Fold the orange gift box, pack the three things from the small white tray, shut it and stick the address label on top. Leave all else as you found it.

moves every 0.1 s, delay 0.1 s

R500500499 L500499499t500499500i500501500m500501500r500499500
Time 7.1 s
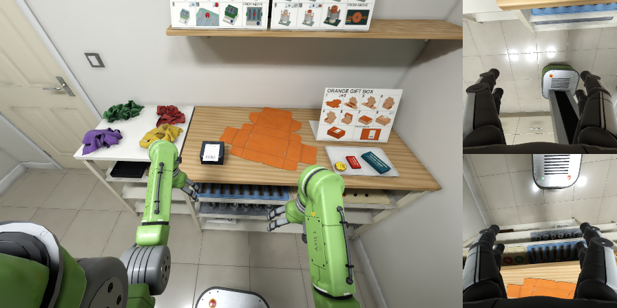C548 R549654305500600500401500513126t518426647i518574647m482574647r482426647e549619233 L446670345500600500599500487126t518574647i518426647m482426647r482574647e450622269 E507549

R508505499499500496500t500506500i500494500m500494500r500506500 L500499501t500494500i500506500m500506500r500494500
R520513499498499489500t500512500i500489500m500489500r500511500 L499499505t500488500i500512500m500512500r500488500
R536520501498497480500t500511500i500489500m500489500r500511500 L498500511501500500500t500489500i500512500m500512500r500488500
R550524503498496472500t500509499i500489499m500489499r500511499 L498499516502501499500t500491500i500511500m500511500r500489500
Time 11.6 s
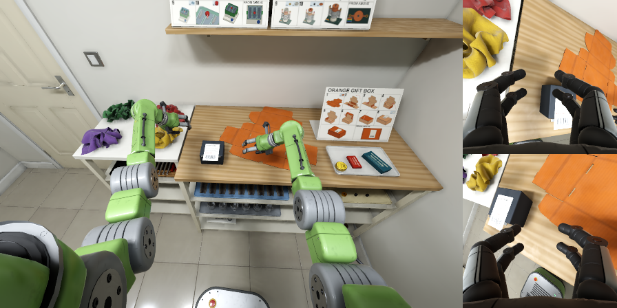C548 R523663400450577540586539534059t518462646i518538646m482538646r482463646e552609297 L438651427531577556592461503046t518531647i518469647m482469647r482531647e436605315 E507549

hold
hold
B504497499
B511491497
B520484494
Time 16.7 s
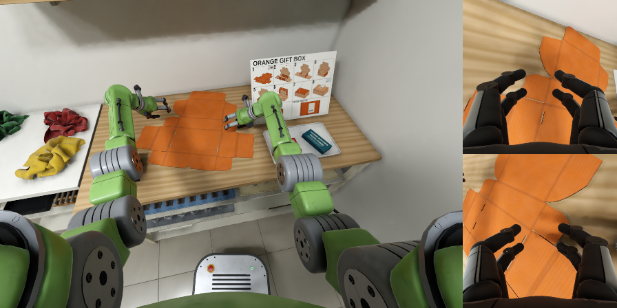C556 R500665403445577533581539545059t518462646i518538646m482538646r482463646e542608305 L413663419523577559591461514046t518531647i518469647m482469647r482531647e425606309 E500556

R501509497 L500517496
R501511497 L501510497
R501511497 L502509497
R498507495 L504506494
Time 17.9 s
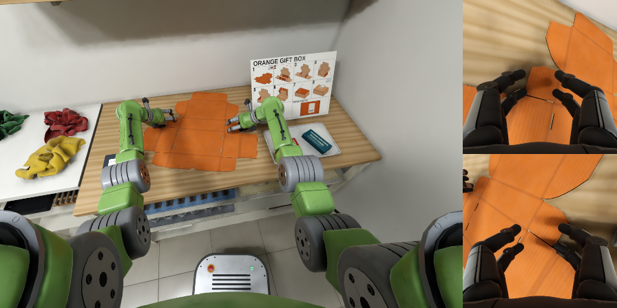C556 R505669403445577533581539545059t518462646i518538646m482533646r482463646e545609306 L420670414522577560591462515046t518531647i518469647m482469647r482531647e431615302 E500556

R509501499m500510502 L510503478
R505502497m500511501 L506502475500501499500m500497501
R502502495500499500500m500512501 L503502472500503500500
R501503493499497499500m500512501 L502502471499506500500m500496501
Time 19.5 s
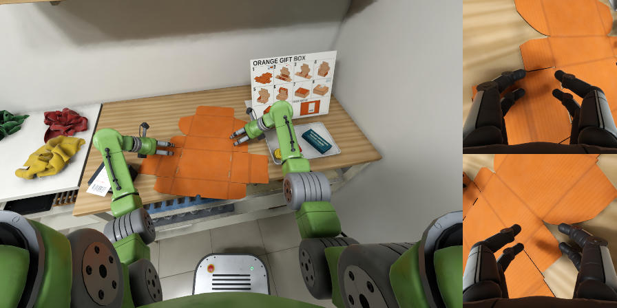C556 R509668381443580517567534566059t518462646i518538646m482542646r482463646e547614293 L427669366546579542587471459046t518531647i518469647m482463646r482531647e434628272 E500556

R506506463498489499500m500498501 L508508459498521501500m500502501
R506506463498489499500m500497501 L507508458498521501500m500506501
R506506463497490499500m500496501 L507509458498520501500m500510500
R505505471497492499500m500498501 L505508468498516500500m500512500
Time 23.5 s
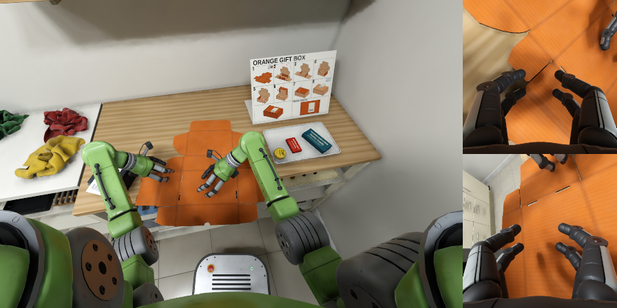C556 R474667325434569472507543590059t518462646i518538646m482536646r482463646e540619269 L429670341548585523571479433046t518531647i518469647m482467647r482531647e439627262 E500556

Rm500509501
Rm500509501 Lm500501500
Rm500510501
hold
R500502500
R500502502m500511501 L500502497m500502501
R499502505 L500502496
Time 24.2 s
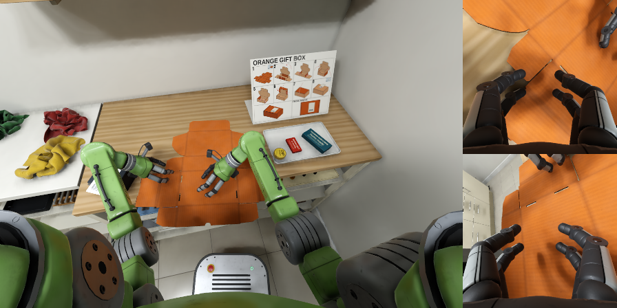C556 R474667325434569472507543590059t518462646i518538646m482535646r482463646e540619270 L429670341548585523570479432046t518531647i518469647m482468646r482531647e439627262 E500556

R498501508m500512501 L501502495
R498501508 L501502495
R499502507m500512501 L501502495m500503500
R499502507m500512501 L501503495
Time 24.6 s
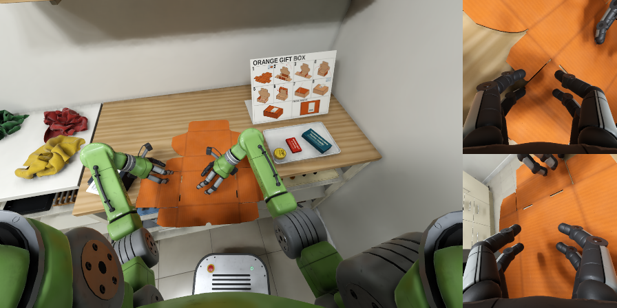C556 R473667329434569472507543590059t518462646i518538646m482536647r482463646e539618273 L429669340548585523571479432046t518531647i518469647m482467647r482531647e440627261 E500556

R499502507 L502503495m500504499
R499502507m500513501 L502502495
R500502504 Lm500505499
hold
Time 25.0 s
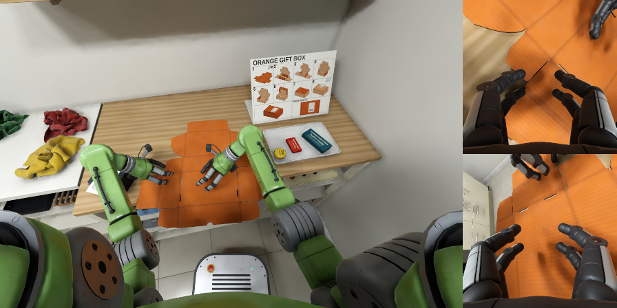C556 R473667332434569472507543590059t518462646i518538646m482537647r482463646e538618276 L430670339548585523571479432046t518531647i518469647m482467647r482531647e440627260 E500556

L501502498m500506500
Rm500513500
hold
Lm500506499
Rm500513500 Lm500506499
R507496506500501499500 Lm500507499
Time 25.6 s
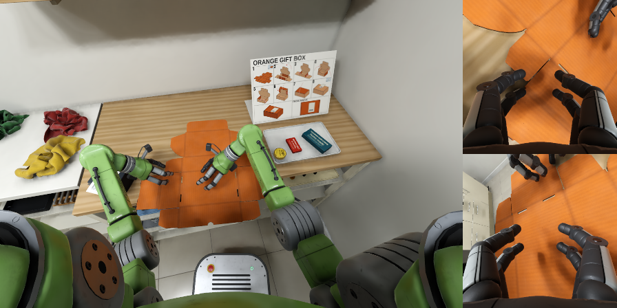C556 R473667332434569472507543590059t518462646i518538646m482538646r482463646e538618276 L429670339548585523571479432046t518531647i518469647m482468647r482531647e440627260 E500556

R515489516500503499500
R522489525500505498500m500508500
R527493530501507498500m500494500 Lm500501500e500508500
R530498531501507497500m500490500
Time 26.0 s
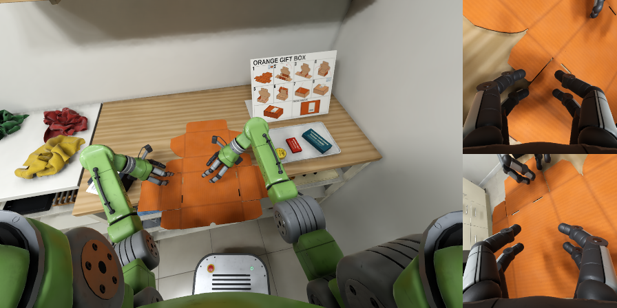C556 R481663341434571477514543589059t518462646i518538646m482549647r482463646e540615280 L430670338548585522571478433046t518531647i518469647m482473646r482531647e440627259 E500556

R530499532501507497500m500490500 Lm500499501
R529499532502507497500m500494500 Lm500498501
R529499532502508497500 Lm500497501
R529499532501508496500m500498500 Lm500496501
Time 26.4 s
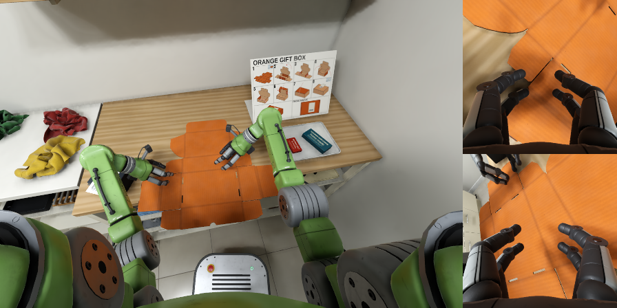C556 R493663355434574485525541588059t518462646i518538646m482539647r482463646e543612288 L430670338548585522571478433046t518531647i518469647m482473646r482531647e440628259 E500556

R528499531501507496500 Lm500495501
R519503521501505497500 Lm500495501
R508508508 Lm500494501
R501511500 Lm500494501
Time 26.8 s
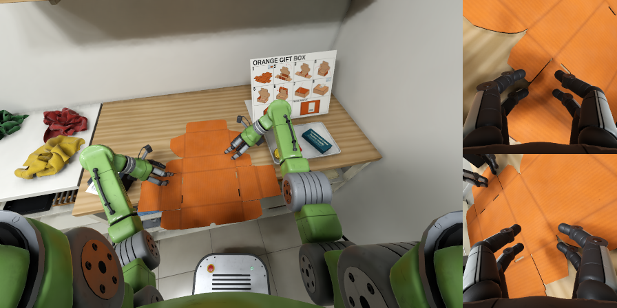C556 R501665365436576489533539586059t518462646i518538646m482538647r482463646e545610294 L430670338548585522571478433046t518531647i518469647m482472646r482531647e440628259 E500556

R500511498 Lm500493501
R500507499 Lm500493501
Lm500493501
R498501503 Lm500493501
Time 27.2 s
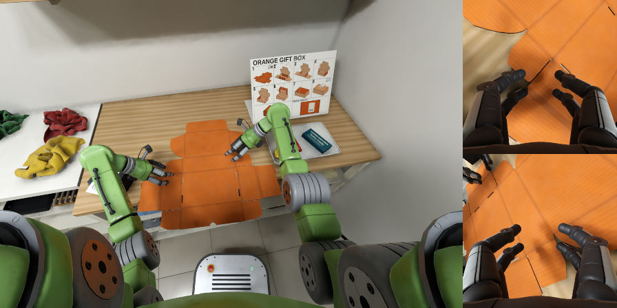C556 R501668365437577490533539586059t518462646i518538646m482537647r482463646e545612295 L430670338548585522571478433046t518531647i518469647m482471646r482531647e440628260 E500556

R495501507 L498501499m500493501
R493500510 L497501499m500492501
R493500510m500503500 L497501499
R493500510m500504500 L497501499
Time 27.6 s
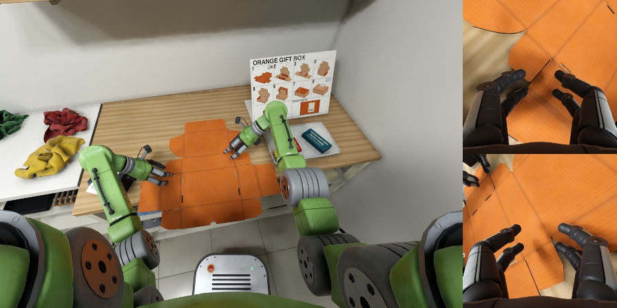C556 R499668369437577490533539586059t518462646i518538646m482535646r482463646e544610299 L429670338548585522571478433046t518531647i518469647m482470646r482531647e439628260 E500556

R493500510m500505500 L497501499
R494500510m500506501 Lm500492501
R494500510 L498501499
R495500507m500506501 L498501499
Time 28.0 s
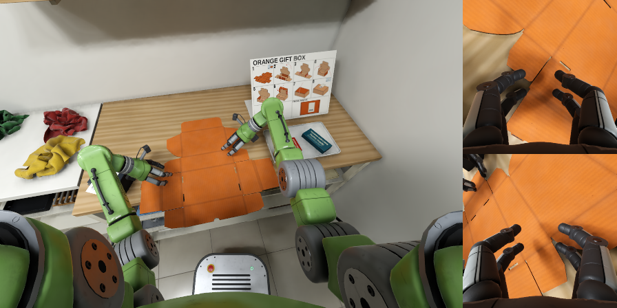C556 R496668373437577490533539586059t518462646i518538646m482536646r482463646e543608304 L428670338548585523571478433046t518531647i518469647m482469646r482531647e439628260 E500556

Rm500506501 Lm500493502
Rm500507501
R500500499
Rm500507501
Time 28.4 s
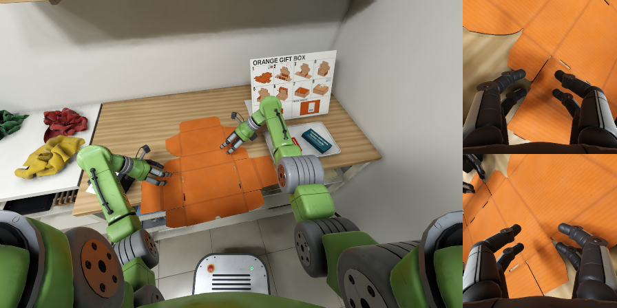C556 R496668374437577490533539586059t518462646i518538646m482536646r482463646e542607305 L428670338548585523571478433046t518531647i518469647m482469647r482531647e439628260 E500556

Rm500507501
L500500499t500502500i500498500m500491501r500502500
R500496500m500508501 L501487499t500507500i500493500m500485500r500507500
R501490500 L502469500t500512500i500487500m500478499r500513500e498490503
R502485499e501499499 L496460499500497502500t500516500i500483500m500483499r500517500
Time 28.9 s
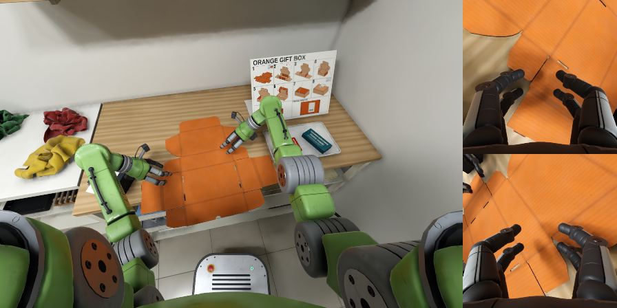C556 R496667374437577490533539586059t518462646i518538646m482542647r482463646e543607304 L428664338548585522571478433058t518537647i518463647m482456647r482537647e439626260 E500556

R502484498m500499500e501499499 L488462496501495504500t500518500i500482500m500487499r500518500e499491502
R502490498m500495499 L479468492501492507500t500518500i500481500m500489500r500519500
R501494499 L470472490500490509500t500519500i500481500m500487500r500519500
L466476490499489510500t500518500i500481499m500484500r500519499
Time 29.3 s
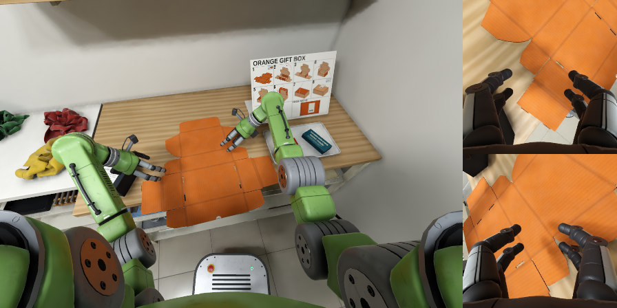C556 R496663374437577490533539586059t518462646i518538646m482540647r482463646e543607304 L419651336537589528580486441103t518560647i518441647m482440647r482559647e438622259 E500556

Rm500498500 L464481492498488509500t500514500i500485499m500486500r500515499
R500500499 L461488494497488509500
Re500501501 L459496496496488508500t500503500e490492507
L457501496496487507500e488494509
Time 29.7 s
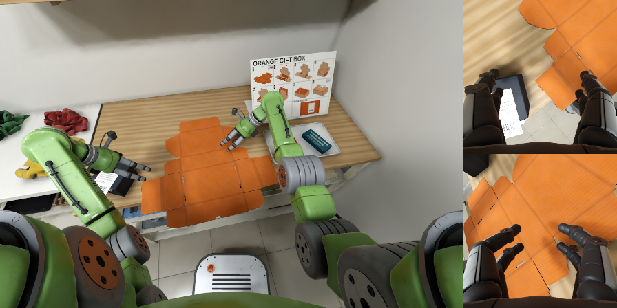C556 R496663374437577490533539586059t518462646i518538646m482538647r482463646e543607304 L400646333519594529591495459126t518574647i518426646m482425647r482574646e435619261 E500556

L457502497495487507500e486496512
L457502497494488506500
L458501497494488506500
L472501498496492504500
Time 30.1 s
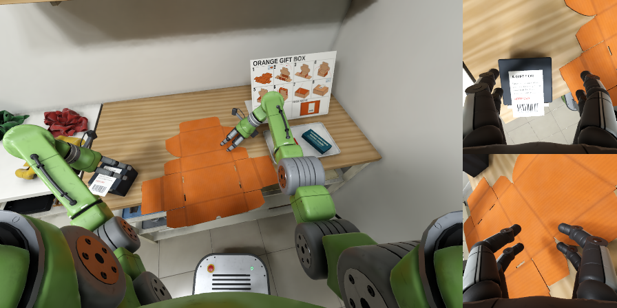C556 R496663374437577490533539586059t518462646i518538646m482538647r482463646e543607304 L384647332508597524596498474126t518574647i518426646m482426647r482574646e428616266 E500556

L489500499499496502500
hold
hold
hold
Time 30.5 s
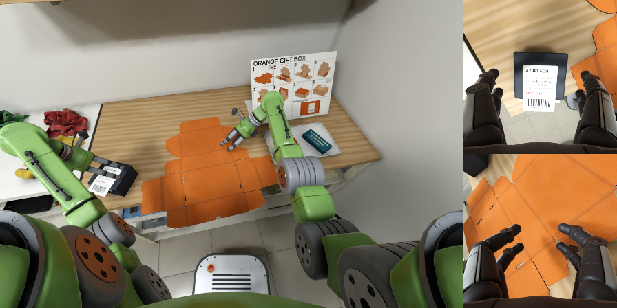C556 R496663374437577490533539586059t518462646i518538646m482538647r482463646e543607304 L381647332506597524597500477126t518574647i518426646m482426647r482574646e427616267 E500556

L501499499
hold
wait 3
R502498498
R502498497
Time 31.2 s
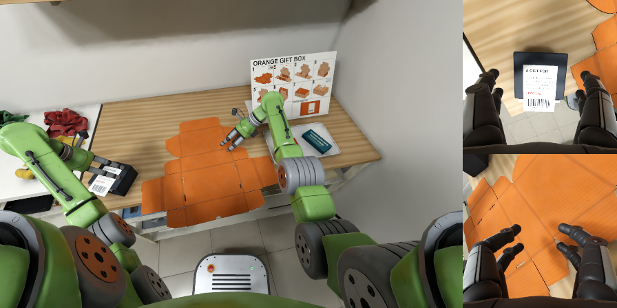C556 R496663374437577490533539586059t518462646i518538646m482538647r482463646e543607304 L381647332506597524597500477126t518574647i518426646m482426647r482574646e427616267 E500556

hold
hold
hold
L501510499
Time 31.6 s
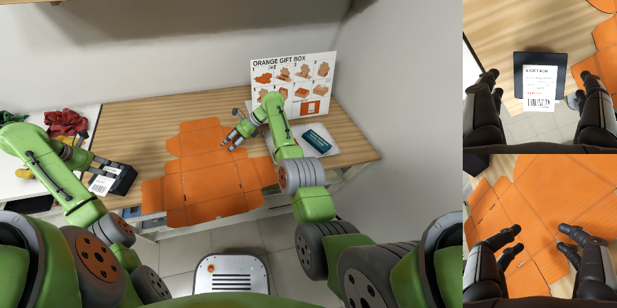C556 R497663374437577490533539586059t518462646i518538646m482538647r482463646e543608303 L380648332506597524597500477126t518574647i518426646m482426647r482574646e427616267 E500556

L501520499500501501500
L502524500
L502523500500501500500
L501519499
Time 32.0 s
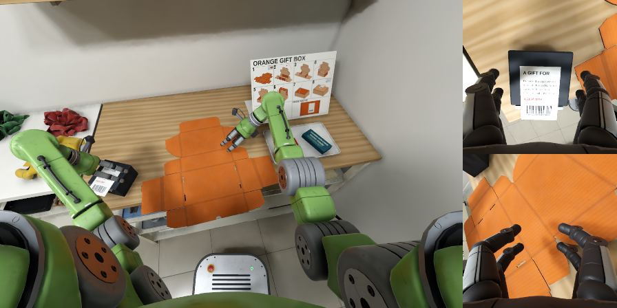C556 R497663374437577490533539586059t518462646i518538646m482538647r482463646e543608303 L381657333506597523597500476126t518574647i518426646m482426647r482574646e428621266 E500556

L500514499
L501511499
L501510499
hold
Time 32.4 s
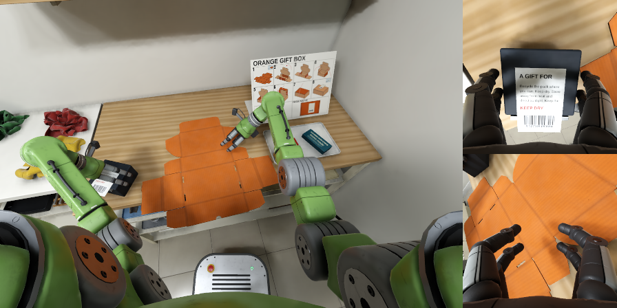C556 R497663374437577490533539586059t518462646i518538646m482538647r482463646e543608303 L381663333506597523597500475126t518574647i518426646m482426647r482574646e429624265 E500556

L501501499
hold
Lt500494500i500506500m500506500r500494500
Lt500488500i500512500m500501500r500488500
Lt500491502i500514504m500514504r500486504
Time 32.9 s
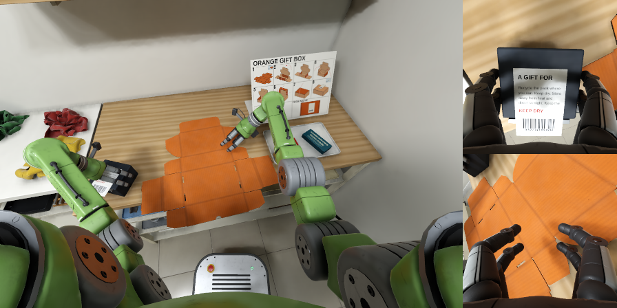C556 R497663374437577490533539586059t518462646i518538646m482538647r482463646e543608303 L381663333506597523597500476121t518568647i518432647m482429647r482569647e429624265 E500556

Lt500480505i500532506m500535506r500467506
Lt500466505i500555502m500560502r500445502
Lt500460502i500562497m500562498r500437497
Lt500460502
